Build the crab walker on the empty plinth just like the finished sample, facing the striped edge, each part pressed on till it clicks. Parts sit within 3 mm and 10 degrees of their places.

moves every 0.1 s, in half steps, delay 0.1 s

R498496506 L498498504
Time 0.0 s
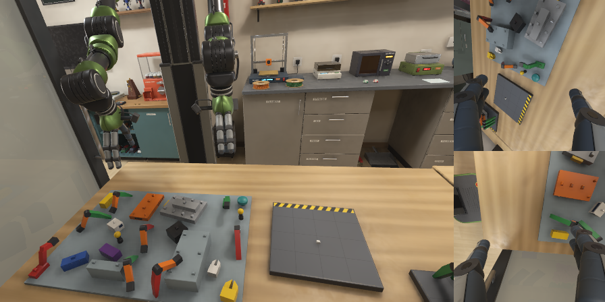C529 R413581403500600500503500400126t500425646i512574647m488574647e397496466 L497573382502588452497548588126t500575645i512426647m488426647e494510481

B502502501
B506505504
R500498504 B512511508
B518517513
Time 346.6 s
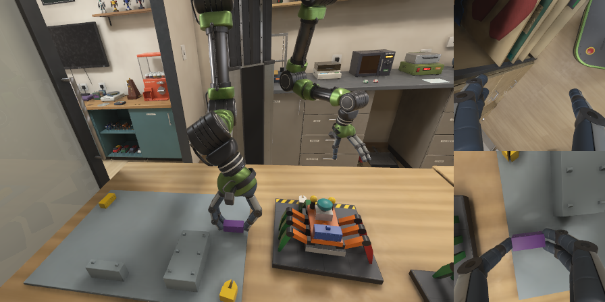C529 R499605346486598485402489516044t500468645i512529646m488528646e493568441 L621629448519591462460542581126t500575645i512426647m488426647e579564532

R499490502
hold
hold
hold
R501474503
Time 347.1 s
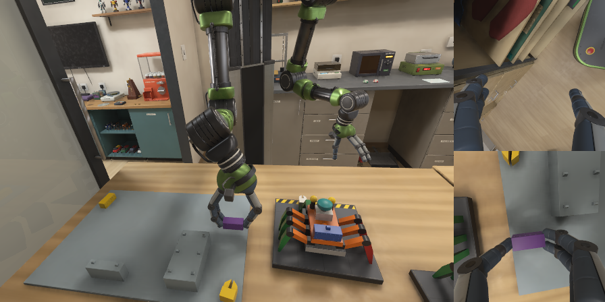C529 R498604345486598485402489516044t500468645i512529646m488528646e493568441 L621629448519591463460542581126t500575645i512426647m488426647e579564532

R502446501
R509408499
R519380497
R541370491500502500500
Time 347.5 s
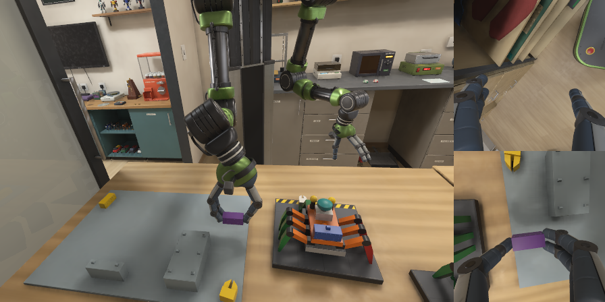C529 R499597345486598484402489516044t500468645i512529646m488528646e493568439 L621629448519591463460542581126t500575645i512426647m488426647e579564532

R564374484
R593402475502504501500
R618432468503506499500
R635462464
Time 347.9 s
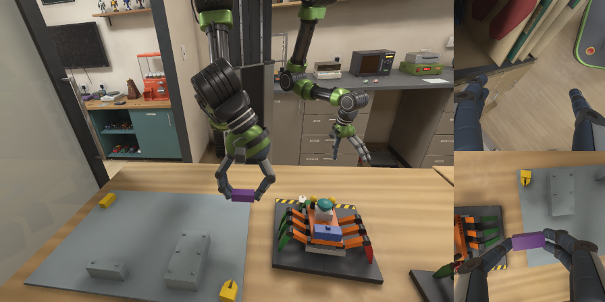C529 R507578343486598484402488517044t500468645i512529646m488528646e495565429 L621629448519591463460542581126t500575645i512426647m488426647e579564532

R645480462501506498500
R647492461501506498500
R645500462499506497500
R624512468
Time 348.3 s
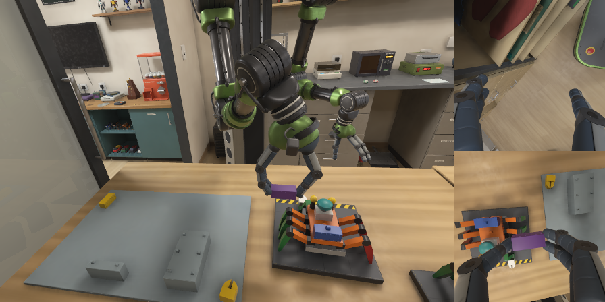C529 R529574336485598486403488521044t500468645i512529646m488528646e503562420 L621629448519591463460542581126t500575645i512426647m488426647e579564532

R597524476498504499500
R561532485
R531532494
R512526498
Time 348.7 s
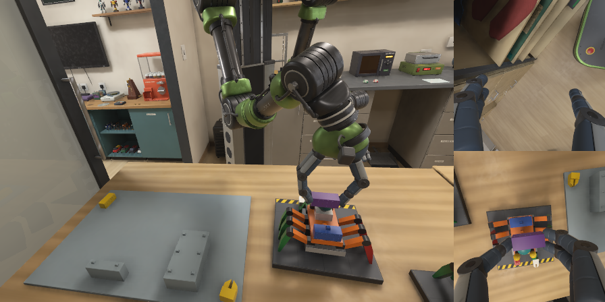C529 R546577331485598487403488523044t500468645i512529646m488528646e510559415 L621629448519591463460542581126t500575645i512426647m488426647e579564532

R502518501
hold
hold
hold
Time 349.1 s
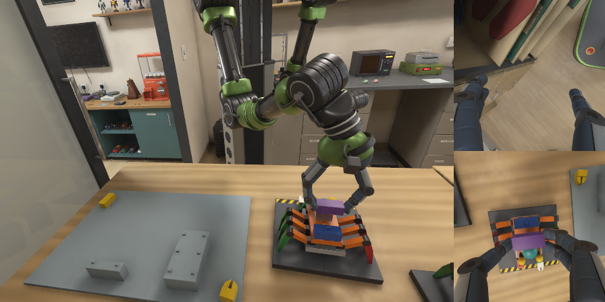C529 R548581331485598486403489523044t500468645i512529646m488528646e510559416 L621629448519591462460542581126t500575645i512426647m488426647e579564532

hold
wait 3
R497502503501500498500
R495506502
R495516502
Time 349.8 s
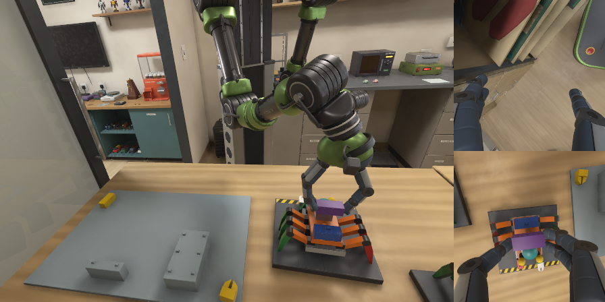C529 R548581331486598486403489523044t500468645i512529646m488528646e510559416 L621629448519591462460542581126t500575645i512426647m488426647e579564532

R497528503
R499538502
R499544502
R499536502
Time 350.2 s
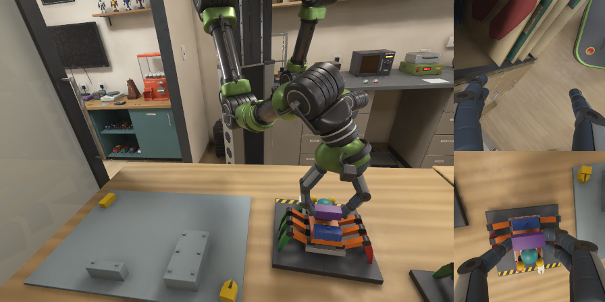C529 R547585331486598487403489523044t500468645i512529646m488528646e509560417 L621629448519591462460542581126t500575645i512426647m488426647e579564532

R499526502
R501514503
R500510504499500497500
R500508504
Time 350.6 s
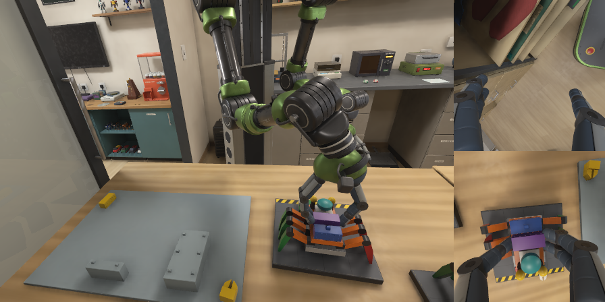C529 R547590331486598487403489523044t500468645i512529646m488528646e508561419 L621629448519591462460542581126t500575645i512426647m488426647e579564532

R498508504
R499506502
hold
hold
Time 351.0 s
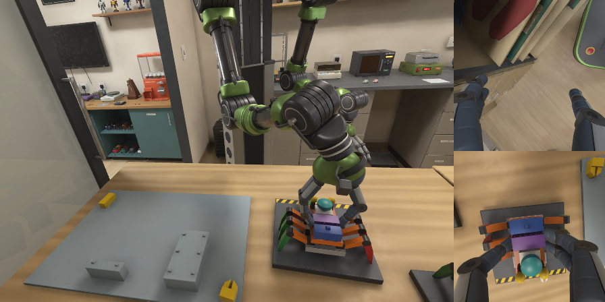C529 R547591331487598487403490523044t500468645i512529646m488528646e508561420 L621629448519591462460542581126t500575645i512426647m488426647e579564532

hold
hold
R499508502t500534487i500474491m500474491
R497516501t500536485i500472490m500472490
R497522501t500536485m500471490
